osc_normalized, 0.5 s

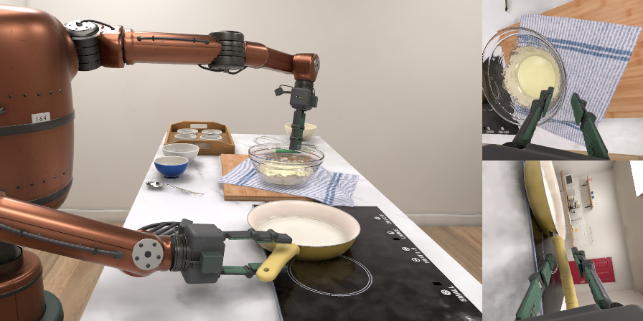R 677 273 55, 49 86 -13, -1 16 99, 45. L 325 848 116, 8 -23 -97, -32 92 -24, 44. Camera 1104 -350 450, -62 73 -27, 75 66 4

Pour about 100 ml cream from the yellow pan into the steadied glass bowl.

[0.015, 0.030, -0.004, 0.000, 0.000, 0.000, 0.92, -0.003, 0.001, 0.001, 0.000, 0.000, 0.000, 0.95]
